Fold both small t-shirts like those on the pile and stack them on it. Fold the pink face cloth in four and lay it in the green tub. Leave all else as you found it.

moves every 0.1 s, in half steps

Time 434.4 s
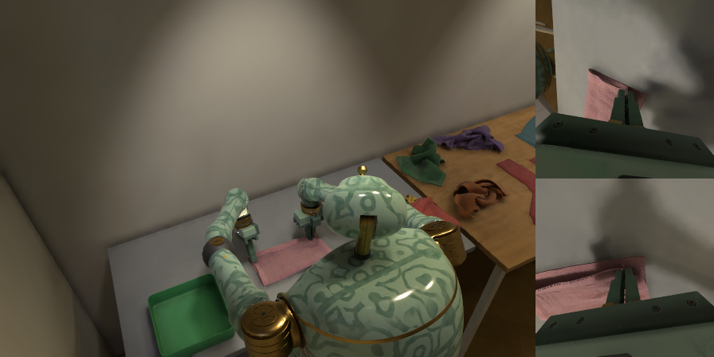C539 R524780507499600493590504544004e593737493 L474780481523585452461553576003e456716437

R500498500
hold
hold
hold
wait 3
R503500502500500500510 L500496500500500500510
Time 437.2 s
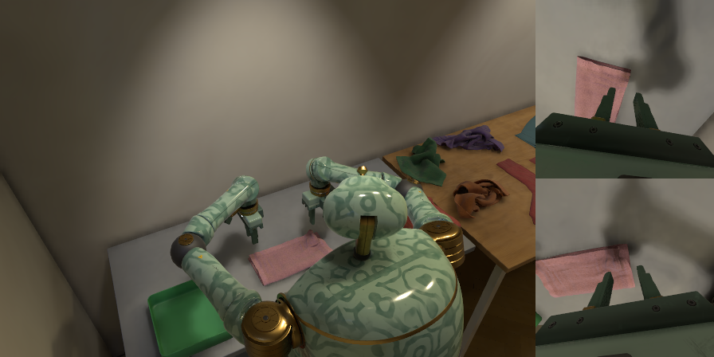C539 R531760509499600493590504544042e601723499 L474760489503600494455507589033e439701428

hold
R483510493503500499517 L495494489502492501500
R463518488506500499535 L491490477503484502500
R451524484506500499500e453524491 L485490471503480502500
R451522487507500500517 L485490471503480502500
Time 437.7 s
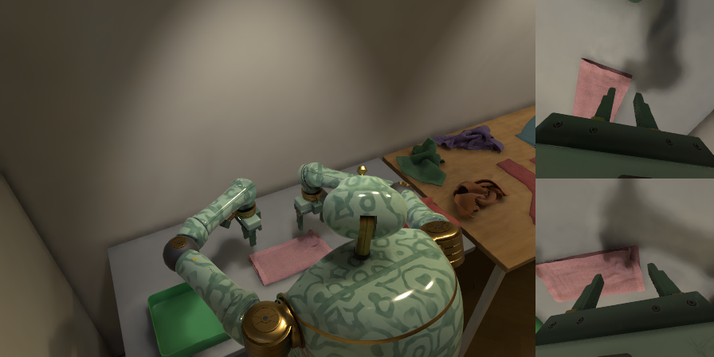C539 R524764507500600496590502544091e594725498 L472759484502600496446504584033e435699424

R454522486507500500500 L489490473503480502500
R458522487507500500500 L490490472503482502500
R471526490 L488490471503482502500
R488526497 L489490473503482502500
R500526500 L494494484502488501500
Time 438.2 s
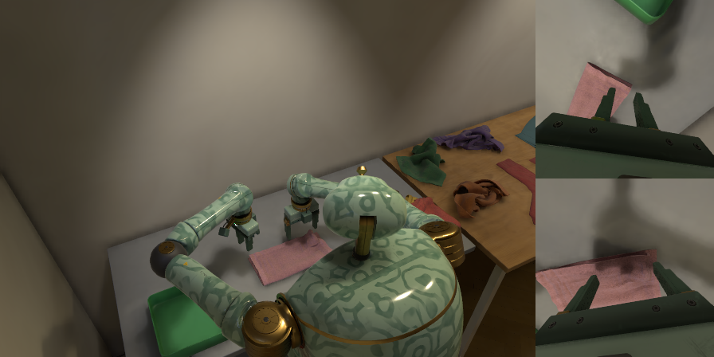C539 R516771505501600500590500544095e586730495 L469756478500600500432500574033e429696418

R501526498501500503486
R496524495
R490520493500500500485
R488518492
R490520493500500500496
